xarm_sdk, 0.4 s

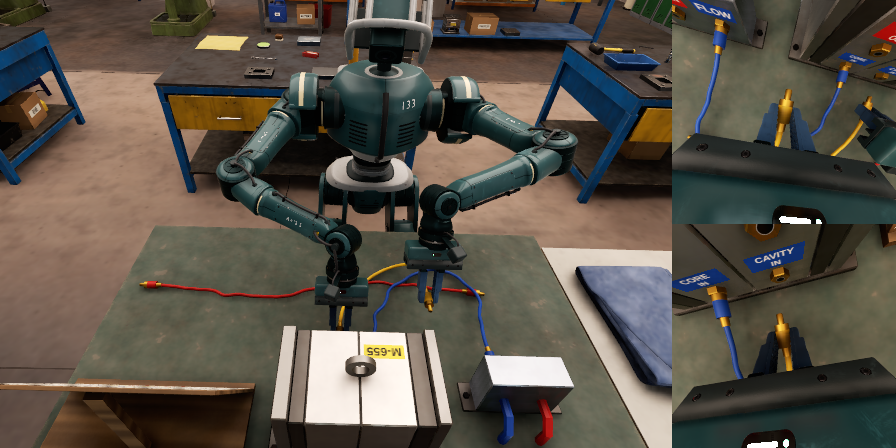R 591 -106 905, 43 -1 -90, -2 -100 0, 18. L 555 80 987, 39 -1 -92, 1 -100 1, 18. Base. Camera 1055 -124 1639, -74 1 -67, -1 100 2
right.set_servo_cartesian([591.4, -105.7, 905.4, 179.7, -25.2, -1.0])
right.set_gripper_position(138)
left.set_servo_cartesian([555.5, 80.5, 987.3, 179.3, -23.2, 1.0])
left.set_gripper_position(138)
base.move(0.0, 0.0, 0.0)

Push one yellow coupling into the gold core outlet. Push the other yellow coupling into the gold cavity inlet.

right.set_servo_cartesian([609.4, -106.1, 902.7, 179.9, -25.9, -1.1])
right.set_gripper_position(0)
left.set_servo_cartesian([577.4, 77.7, 981.5, 179.4, -23.2, 0.6])
left.set_gripper_position(0)
